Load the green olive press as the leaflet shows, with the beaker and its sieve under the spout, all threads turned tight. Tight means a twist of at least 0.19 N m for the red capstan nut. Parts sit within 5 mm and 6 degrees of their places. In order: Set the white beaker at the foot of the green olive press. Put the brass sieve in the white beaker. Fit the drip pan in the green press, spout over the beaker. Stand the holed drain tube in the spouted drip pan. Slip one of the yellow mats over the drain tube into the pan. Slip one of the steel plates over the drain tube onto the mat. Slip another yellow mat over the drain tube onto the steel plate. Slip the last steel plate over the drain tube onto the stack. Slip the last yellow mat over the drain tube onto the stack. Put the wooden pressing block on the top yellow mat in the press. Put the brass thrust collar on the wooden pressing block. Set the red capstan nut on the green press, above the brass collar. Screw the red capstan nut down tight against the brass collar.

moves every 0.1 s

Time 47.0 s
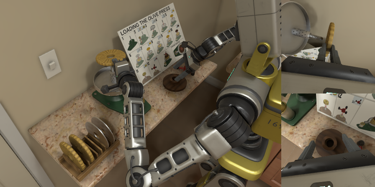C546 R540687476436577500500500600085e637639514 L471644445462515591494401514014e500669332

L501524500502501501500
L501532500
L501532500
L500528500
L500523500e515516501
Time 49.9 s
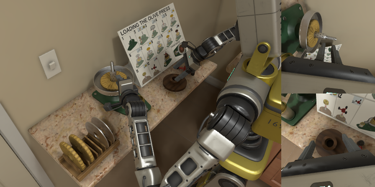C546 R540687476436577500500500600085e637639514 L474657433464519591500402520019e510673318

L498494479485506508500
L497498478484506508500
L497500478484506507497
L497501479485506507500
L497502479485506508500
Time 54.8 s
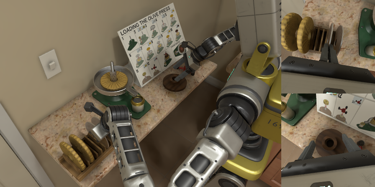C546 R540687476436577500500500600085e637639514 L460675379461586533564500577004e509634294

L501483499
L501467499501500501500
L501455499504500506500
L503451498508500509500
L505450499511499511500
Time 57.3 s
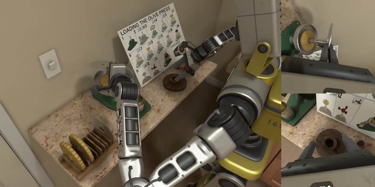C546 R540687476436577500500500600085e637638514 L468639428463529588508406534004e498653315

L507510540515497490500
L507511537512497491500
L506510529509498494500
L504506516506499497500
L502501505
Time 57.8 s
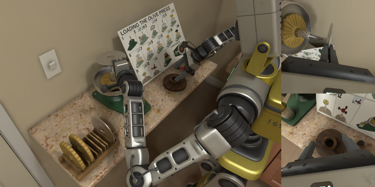C546 R540687476436577500500500600085e637638514 L471644445462517591493401516004e501670333

hold
hold
L500511500501501501500
L499524500e509508491
L499534499e512511490
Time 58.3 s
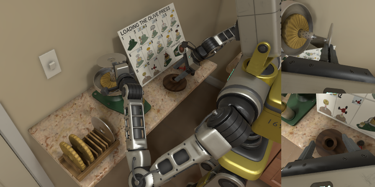C546 R540687476436577500500500600085e637638514 L470650445462516591494401515004e503672331

L500534499e514512492
L501530500e513512494
L501524500e510509497
L500521500
L500518500
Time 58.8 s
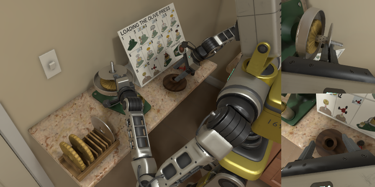C546 R540687476436577500500500600085e637638514 L470665445462516591494401515004e509677328

L500517500e513513502
L500515500e515514504
L501508500
L500501500
hold
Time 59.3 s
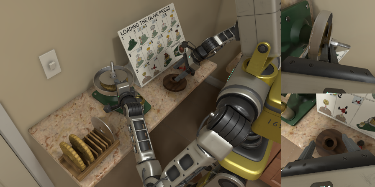C546 R540687476436577500500500600085e637638514 L470672445462516591494401515004e513681329

L500499500502500501500
hold
hold
L501499500500500500510
L501499500500500500506
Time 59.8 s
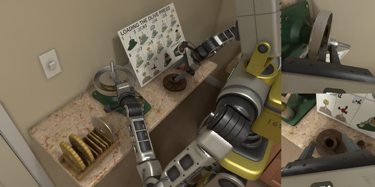C546 R540687476436577500500500600085e637638514 L470672445462516591494401515014e514682329

hold
hold
L500500498
L503498491
L507495483
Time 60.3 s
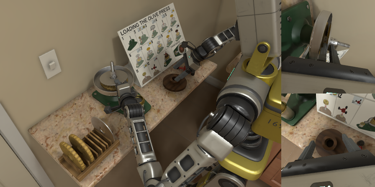C546 R540687476436577500500501600085e637638514 L471671443462516591494401515010e514682328

L508487481
L507479484
L504467486497501501500e486483488
L500458486495501503500e476472489
L497462482491503506500e474463484
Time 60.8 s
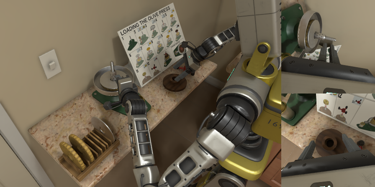C546 R540687476436577500500501600085e637638514 L473657435463518591497402518010e510674320

L496473477487504508516e478457477
L495483473485505509500
L494489471485505510500
L492493469486505510500
L492496467486504510500
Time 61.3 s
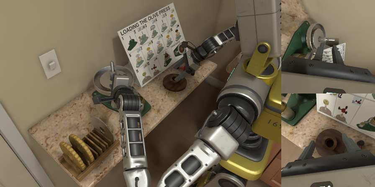C546 R540687476436577500500500600085e637638514 L470647418465537586517412545026e504651305

L491499465485504510500
L491500464485505509500
L490501464485505509500
L491502463485505510500
L491502462486504510500
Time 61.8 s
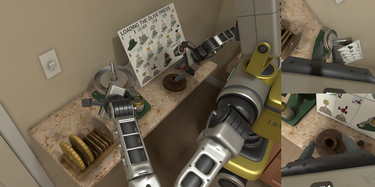C546 R540687476436577500500500600085e637638514 L465648398464554576536433565026e512630291

L490502462486504509500
L490503463485505509500
L491505463485505510500
L491508464485505510500
L491511465485504510500
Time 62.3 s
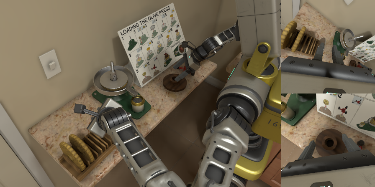C546 R540687476436577500500500600085e637638514 L461650378459566563552461576026e524609285

L491515467485504510500
L491518468485505510500
L491521469485505509500
L492523471485504509500
L494522477487503508500
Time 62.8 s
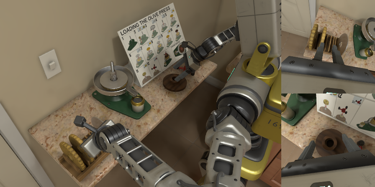C546 R540687476436577500500500600085e637638514 L456661361451574547563492578026e530601285

L496519483490503506500
L498511491495502503500
hold
hold
hold
L495508504500499500500e492511499
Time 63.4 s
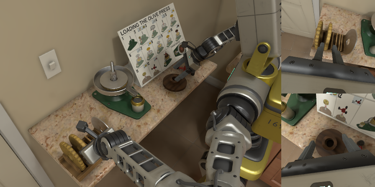C546 R540687476436577500500500600085e637638514 L455665358449575543565500576026e530600285

L490517508
L488521509
L489519508500499501500
L492516508
L494512506
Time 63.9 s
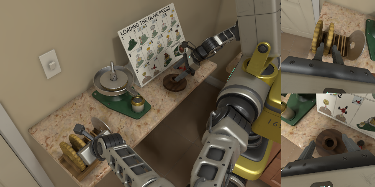C546 R540687476436577500500500600085e637638514 L450675362448574542563500577026e522611286

L496506503
hold
L500500500
L500500500500500500474
hold
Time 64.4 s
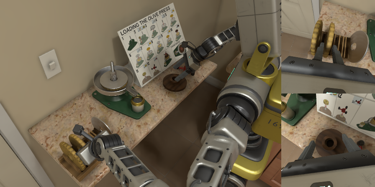C546 R540687476436577500500500600085e637638514 L449676363448574542563500577022e520613286

hold
hold
hold
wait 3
L500484500
L500468500
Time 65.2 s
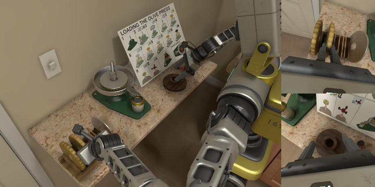C546 R540687476436577500500500600085e637638514 L449674363448574542563500577014e521613286

L498456502502500502500
L494450505504500505500
L492447510507500506500
L493449514509499505500
L498460522512498500500
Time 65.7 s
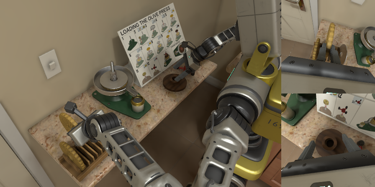C546 R540687476436577500500500600085e637638514 L446648367443567548563498578014e524609285

L503472529515497494500
L507484531516497491500
L509491531516497490500
L510495530515497490500
L511496530515497489500
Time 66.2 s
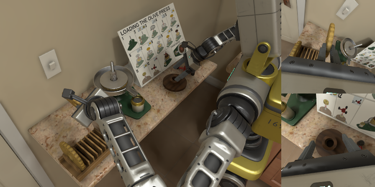C546 R540687476436577500500500600085e637638514 L450639383450559563555466576014e515623289

L511496530515497489500
L511496530515497489500
L511497530515497490500
L511498531515497490500
L511497530515498489500
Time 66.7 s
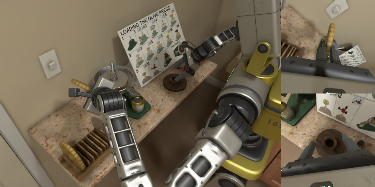C546 R540687476436577500500500600085e637638514 L455638398456551574543439567014e507638297

L512497530514498489500
L512498530514497489500
L512498531515497489500
L512498531515497489500
L512500532515497489500
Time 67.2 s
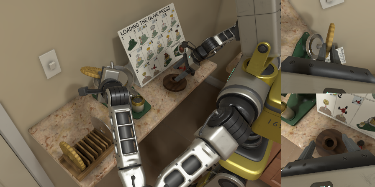C546 R540687476436577500500500600085e637638514 L462637416462536585522414546014e501650308

L513502535515497489500
L513505537514497489500
L513508539514497489500
L513511541514498489500
L512512537512498491500e510531536
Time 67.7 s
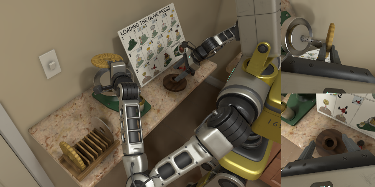C546 R540687476436577500500500600085e637638514 L468640437463520591501402522014e501668328

L510511529509498493500e511524529
L505506516505499497500e507514516
L502502505502500499500
hold
hold
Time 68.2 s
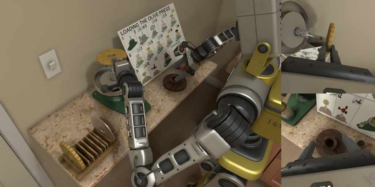C546 R540687476436577500500500600085e637638514 L471643445462514592494401513014e504675336

L499512500
L498525500
L499533499
L500533499e514511491
L500530500e512508492
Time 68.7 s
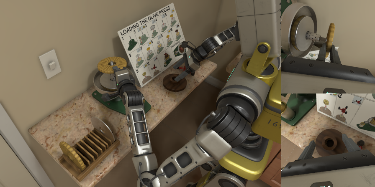C546 R540687476436577500500500600085e637638514 L470656445462514592494401513014e510680333

L500524500500499500500e509506495
L500520500
L501519500
L501517500
L500515500
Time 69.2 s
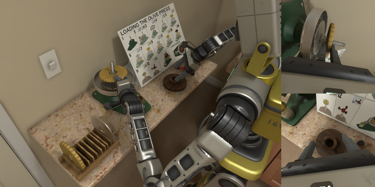C546 R540687476436577500500500600085e637638514 L471668445462514591494401513014e514683331

L500509500
L500503500
hold
hold
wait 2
L500499500500500500510
